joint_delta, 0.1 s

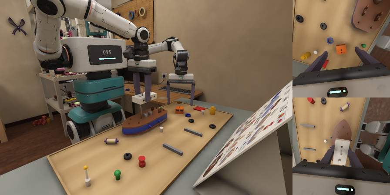R joints 124 10 -116 98 -55 68 165, 397 2 975, -3 3 -100, -100 2 3, 53. L joints 109 51 -117 106 -82 75 -10, 446 254 888, 0 0 -100, -88 -47 0, 116. Torso joints 338. Base. Camera 837 -449 1161, -65 70 -29, 74 67 -3

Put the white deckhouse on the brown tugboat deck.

R498500498501498497501490 B500500500
